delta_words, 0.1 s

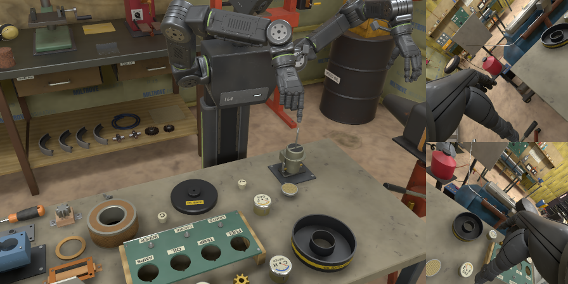R 214 505 871, 1 100 0, 25 0 -97, 60, tips 13 -11 103, 13 88 104, 5 37 63, -9 33 56, -18 33 51. L 600 503 1109, 0 100 0, -27 0 96, 81, tips 13 10 103, 18 -89 104, 3 -90 105, -11 -90 102, -24 -88 86. Base. Camera 850, 0 57 82, 100 0 0

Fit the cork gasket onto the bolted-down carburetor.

R left 63 down 20 near 19 cw 4 tipright 1t500500500i500501500m500500500r500500499l500500500 L left 1 B500500500
